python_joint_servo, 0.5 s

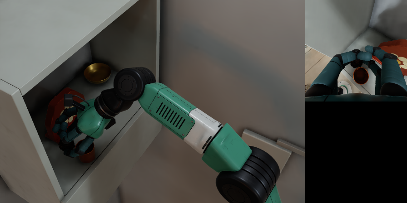R joints -39 23 57 36 68 40, 439 484 1549, 5 74 -67, 100 -7 0, 0, tips 18 21 110, 18 29 147, -18 23 148, -18 -22 147. Torso joints 990. Camera -80 379 2221, 66 -16 -74, -23 -97 0
arm.servo_j([-0.682, 0.395, 0.988, 0.627, 1.187, 0.691])
arm.gripper.move(0.000)
arm.move_thumb(0.018, 0.021, 0.110)
arm.move_index(0.018, 0.029, 0.147)
arm.move_middle(-0.018, 0.023, 0.148)
arm.move_ring(-0.018, -0.022, 0.147)
torso.move(0.990)

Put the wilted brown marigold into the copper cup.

arm.servo_j([-0.673, 0.314, 1.131, 0.622, 1.063, 0.717])
arm.move_index(0.018, 0.030, 0.147)
arm.move_middle(-0.018, 0.019, 0.147)
arm.move_ring(-0.018, -0.018, 0.146)
